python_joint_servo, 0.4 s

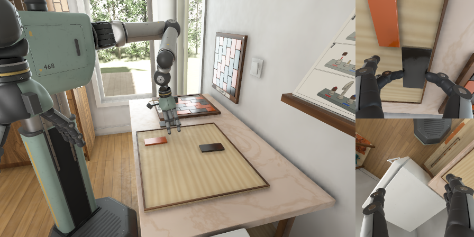R joints -36 134 44 117 -71 29 61, 469 -290 290, 0 0 -100, 0 100 0, 126, tips 0 -75 145, 23 74 147, 0 74 147, -23 74 147. L joints 102 63 -124 133 -71 -20 110, 379 320 65, 11 10 -99, -69 72 -1, 42, tips 0 31 130, 23 -80 144, 0 -29 131, -23 -79 144. Torso joints 795. Base. Camera 860 -426 520, -46 77 -44, 86 51 0
right.servo_j([-0.631, 2.342, 0.761, 2.038, -1.244, 0.512, 1.065])
right.gripper.move(0.126)
right.move_thumb(0.000, -0.075, 0.145)
right.move_index(0.023, 0.074, 0.147)
right.move_middle(0.000, 0.074, 0.147)
right.move_ring(-0.023, 0.074, 0.147)
left.servo_j([1.776, 1.107, -2.169, 2.319, -1.242, -0.352, 1.918])
left.gripper.move(0.042)
left.move_thumb(0.000, 0.031, 0.130)
left.move_index(0.023, -0.080, 0.144)
left.move_middle(0.000, -0.029, 0.131)
left.move_ring(-0.023, -0.079, 0.144)
torso.move(0.795)
base.move(0.000, 0.000, 0.000)

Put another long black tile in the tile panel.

right.servo_j([-0.631, 2.343, 0.761, 2.036, -1.244, 0.512, 1.064])
left.servo_j([1.814, 1.489, -2.163, 2.273, -1.266, -0.360, 1.511])
left.gripper.move(0.028)
left.move_thumb(0.000, 0.020, 0.125)
left.move_index(0.023, -0.078, 0.145)
left.move_middle(0.000, -0.011, 0.124)
